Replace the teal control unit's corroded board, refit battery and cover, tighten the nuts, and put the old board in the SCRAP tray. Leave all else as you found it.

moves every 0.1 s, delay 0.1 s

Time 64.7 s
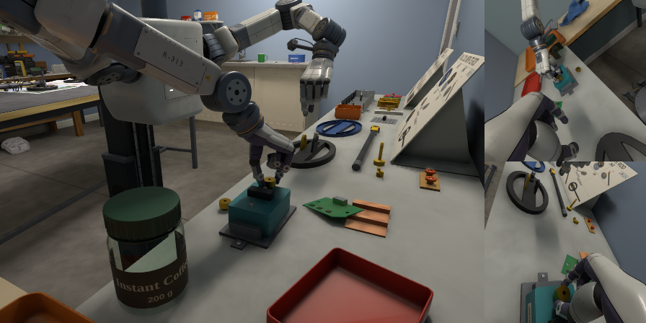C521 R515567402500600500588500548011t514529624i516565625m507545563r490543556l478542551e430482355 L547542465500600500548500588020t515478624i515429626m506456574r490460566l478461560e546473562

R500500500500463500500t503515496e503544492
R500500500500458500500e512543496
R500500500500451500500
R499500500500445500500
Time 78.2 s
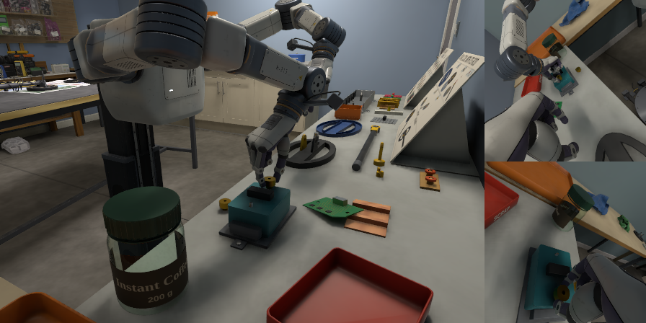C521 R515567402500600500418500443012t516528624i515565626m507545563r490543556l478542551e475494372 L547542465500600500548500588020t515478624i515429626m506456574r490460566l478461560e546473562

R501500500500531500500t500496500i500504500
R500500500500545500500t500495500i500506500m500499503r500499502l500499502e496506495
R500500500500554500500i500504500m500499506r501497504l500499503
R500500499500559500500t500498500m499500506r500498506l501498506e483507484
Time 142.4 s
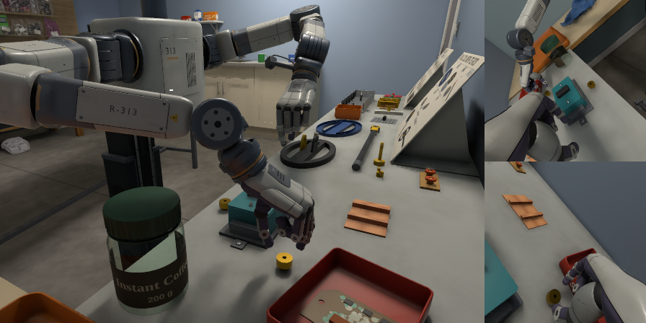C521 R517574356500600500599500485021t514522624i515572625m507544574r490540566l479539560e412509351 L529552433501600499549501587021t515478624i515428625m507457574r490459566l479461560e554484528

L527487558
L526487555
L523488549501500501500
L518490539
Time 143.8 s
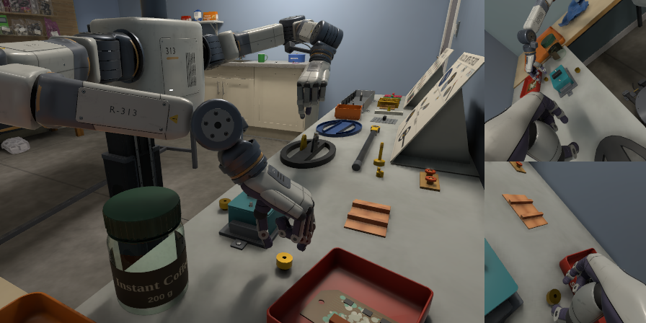C521 R517574356500600500599500485024t515520624i515574625m507544574r490540566l479539560e412510351 L545544465500600500548500588021t515478624i515428625m507457574r490459566l479461560e550488565

R500516501
R500515500
R501511500
R500507500
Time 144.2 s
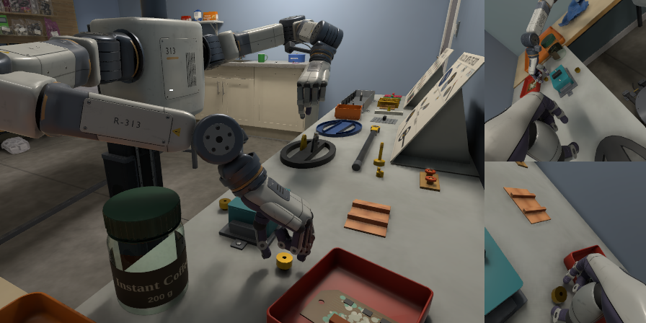C521 R517580356500600499599500485026t515518624i515575625m507544574r490540566l479539560e413511351 L545544464500600500548500588021t515478624i515428625m507457574r490459566l479461560e550488565

R500503500
hold
hold
hold
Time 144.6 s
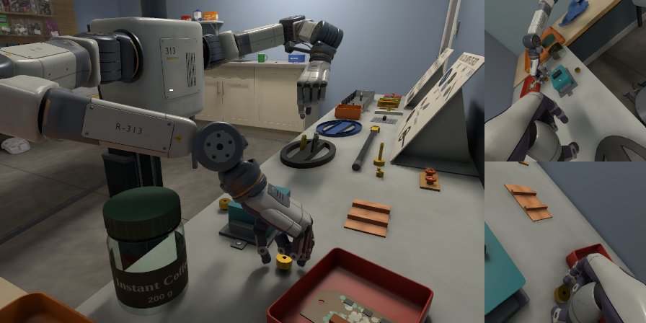C521 R517582356500600499599500485026t515518624i515575625m507544574r490540566l479539560e413512351 L545544464500600500548500588021t515478624i515428625m507457574r490459566l479461560e550488565

Rt500506500i500496500
hold
Ri500496500
Rt500504500i500496500
Rt500504500i500496500
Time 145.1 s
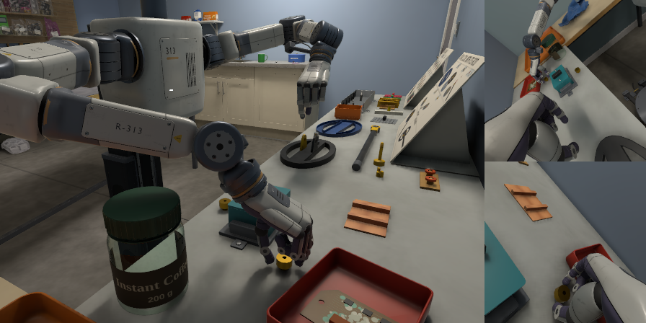C521 R517582356500600499599500485018t515524624i515571625m507544574r490540566l479539560e413512351 L545544464500600500548500588021t515478624i515428625m507457574r490459566l479461560e550488565

Ri500496500
Rt500504500i500496500
Rt500504500i500496500
Rt500500499i500499500
Rt500504499i500495499m500499499r500500499l500500499
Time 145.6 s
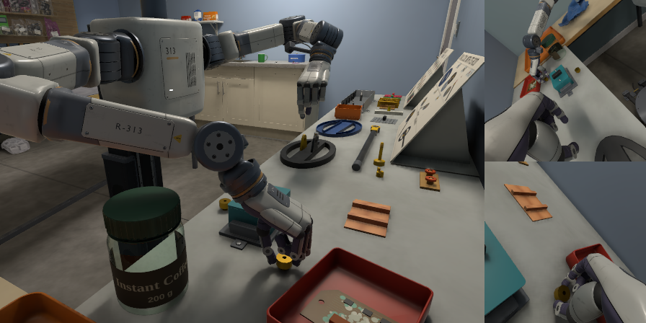C521 R517582356500600499599500485012t515528625i515567626m507544574r490540566l479539560e413512351 L545544464500600500548500588021t515478624i515428625m507457574r490459566l479461560e550488565

Rt501508498i501491498m500500497r500500497l500500497
Rt501511498i502489497m500500497l501500497
R500499500t501511497m500500497r500500497
R500496500t501512497i502489497m500500497r500500497l501501497
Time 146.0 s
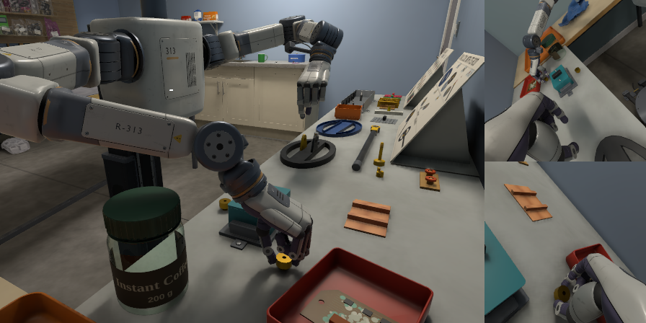C521 R517582356500600499599500485011t515528624i516565625m507544572r490540563l479539557e413512351 L545544464500600500548500588021t515478624i515428625m507457574r490459566l479461560e550488565

R500491501500497500500i501489497m500500497
R500486502500493500500m500500497r500500497l500500498
R500482505500484500500m500500497r500501497l500500498
R499478508500472501500e501490499
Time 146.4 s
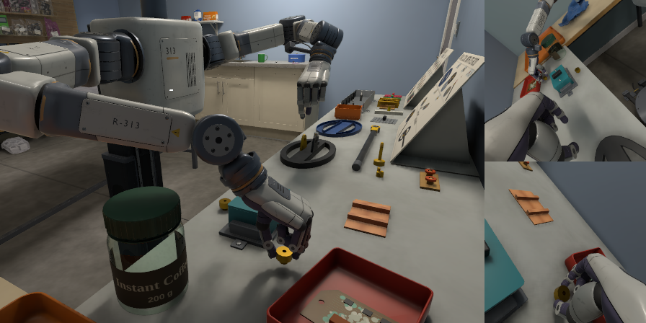C521 R517577357500600499600500495011t515529624i515565625m507544567r490540559l479540554e413511351 L545544464500600500548500588021t515478624i515428625m507457574r490459566l479461560e550488565

R499477512500463500500m500500497r500501498l500501498
R500478514501458500500
R500481515501455500500
R499480516500450500500m500501498r500501499l500501499
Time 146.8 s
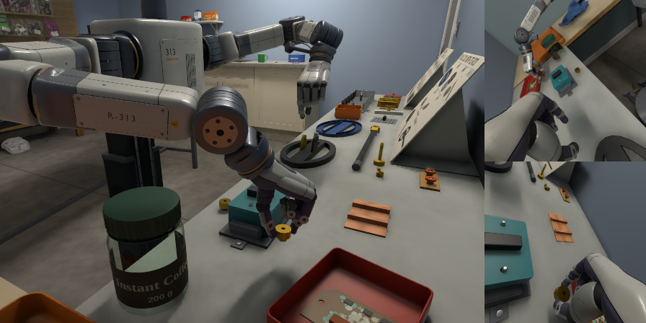C521 R517570361500600500592500539011t515529624i515565625m507544564r490541557l479540552e414509350 L545544464500600500548500588021t515478624i515428625m507457574r490459566l479461560e550489565

R499478517500445500500
R499478520500442501500e545497504
R499481522501442501500r499501499
R499486525500442501500
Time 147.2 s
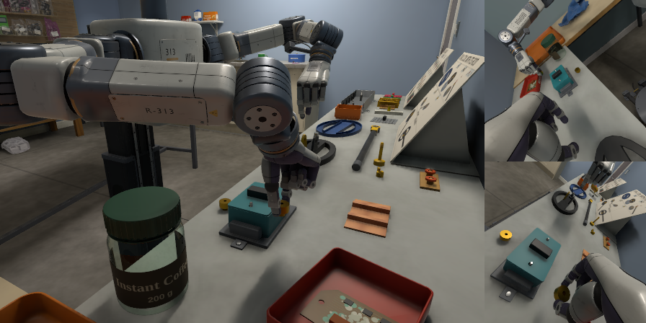C521 R516561368500600499543500590011t515529624i515565625m507545563r490542557l478541551e426510351 L545544464500600500548500588021t515478624i515428625m507457574r490459566l479461560e550488565

R498492527500441501500
R498497529500441501500e549496516
R497499529500441501500
R497500530500441500500e543493519 L500500500
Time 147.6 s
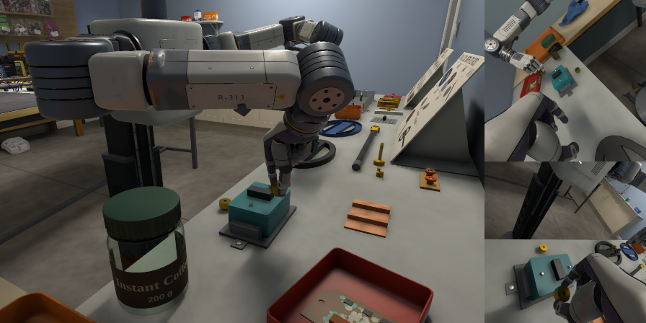C521 R516558379500600500467500594011t515529624i515565625m507545563r490542556l478541551e445509355 L545544464500600500548500588021t515478624i515428625m507457574r490459566l479461560e550488565

R498500531499441500500e541484521 Le500498500
R498501531499442500500e538466523
R498500530499443501500e534460525
R497500529500443501500e529460526
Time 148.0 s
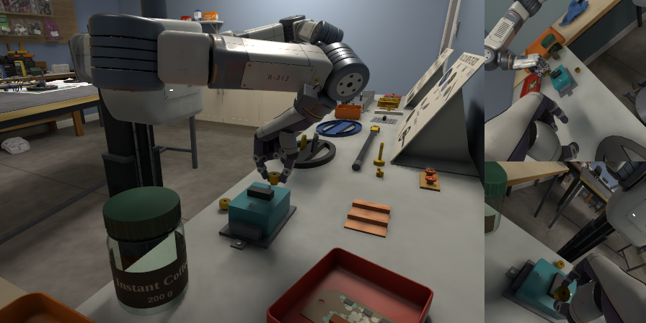C521 R515559391501600500410501543011t515529624i515565625m507545563r490542556l478541551e462502362 L545544464500600500548500588021t515478624i515428625m507457574r490459566l479461560e550488565

R497502527500444501500e525472524
R498505522501452500500e518485518
R498509517501461500500e513496512
R499511510500474500500
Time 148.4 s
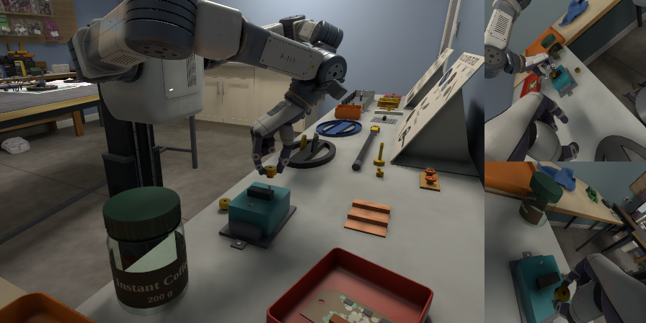C521 R515560400500600500403500474011t515529624i515565625m507545563r490542556l478541551e472491371 L545544465500600500548500588021t515478624i515428625m507457574r490459566l479461560e550488565

R499511504500486500500
R500509501500494500500
R500506500
hold
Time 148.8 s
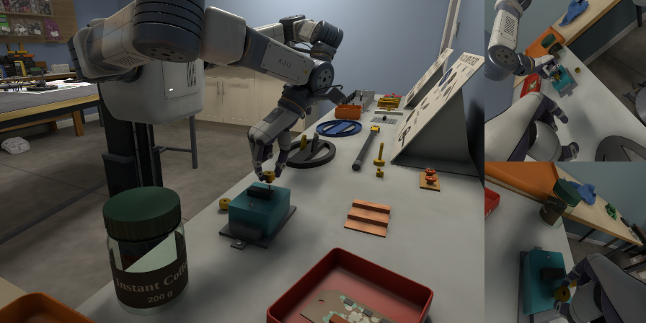C521 R515564402500600500410500456011t515529624i515565625m507545563r490542556l478541551e474492372 L545544464500600500548500588021t515478624i515428625m507457574r490459566l479461560e550488565

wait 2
R500500500
R501501500
R501503500
R501504500
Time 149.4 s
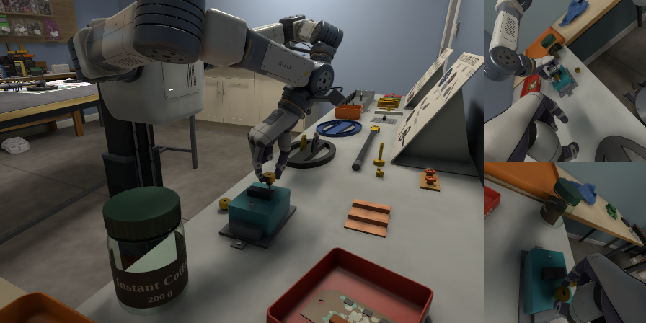C521 R515564402500600500410500456011t515529624i515565625m507545563r490542556l478541551e474492372 L545544464500600500548500588021t515478624i515428625m507457574r490459566l479461560e550488565

R500505500
R500505500
R500506500
R500505500
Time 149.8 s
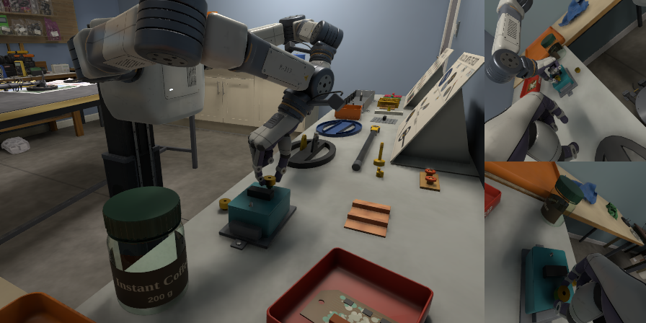C521 R515566402500600500410500456011t515529624i515565625m507545563r490542556l478541551e475493372 L545544464500600500548500588021t515478624i515428625m507457574r490459566l479461560e550488565

R500500500
hold
hold
hold
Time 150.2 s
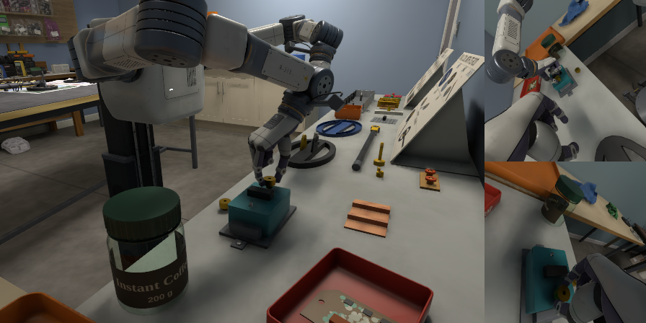C521 R515567402500600500410500456011t515529624i515565625m507545563r490542556l478541551e475494372 L545544464500600500548500588021t515478624i515428625m507457574r490459566l479461560e550488565

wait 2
R500500500500515500500
R500500500500530500500t501517495i502484495r500501500
R500500500500545500500t501521493i503480493e493509492
R500501501500553500500t502521493
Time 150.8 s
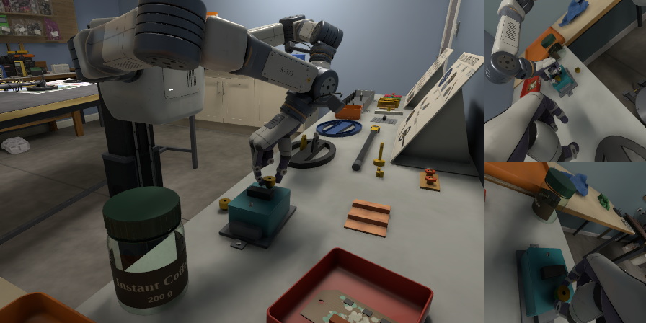C521 R515567402500600500404500473011t515529624i515565625m507545563r490542556l478541551e474495372 L545544464500600500548500588021t515478624i515428625m507457574r490459566l479461560e550488565

R500500501500558500500i504479493e482506484
R500500501501559500500
R500500501500559499500e468501477
R500500500500558500500
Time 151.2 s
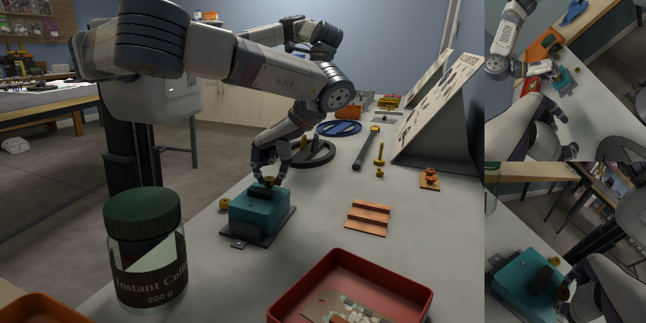C521 R515567402500600500411500546010t515530624i517565625m507545563r490543556l478541551e467498366 L545544464500600500548500588021t515478624i515428625m507457574r490459566l479461560e550488565

R500500500500558500500e458499476
R500501500501559500500
R500500500500560499500e451495479
R500500500500559500500
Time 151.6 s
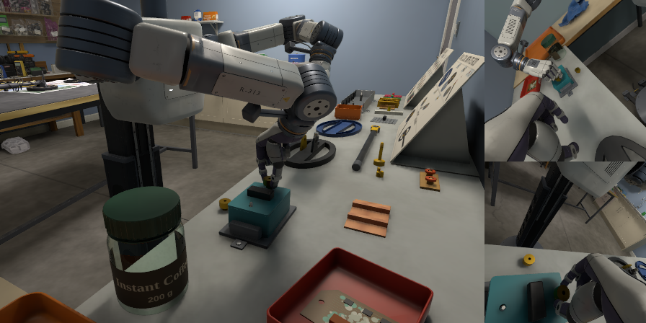C521 R515567402500600500470500595010t515529624i517564625m507545563r490543556l478541551e452498357 L545544464500600500548500588021t515478624i515428625m507457574r490459566l479461560e550488565

R500500500500557500500e454489487
R501500500500555499500
R501500501500547499500e472480497
R501500501501540499500
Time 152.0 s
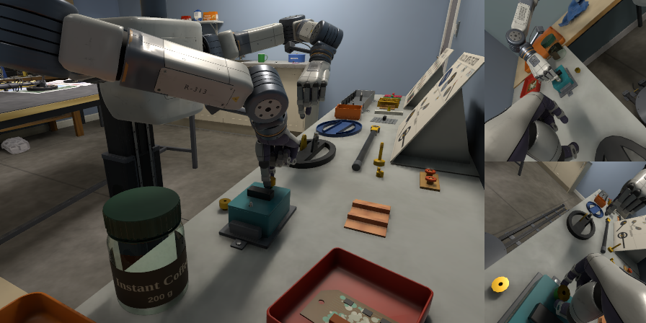C521 R515567402499600499545501589010t514529624i517565625m507545563r490543556l478541551e434495352 L545544464500600500548500588021t515478624i515428625m507457574r490459566l479461560e550488565

R501500500501534500500t504521493e492473504
R501500500500532500500
R500500501500529501500e501482505
R500501501500529500500e496501499
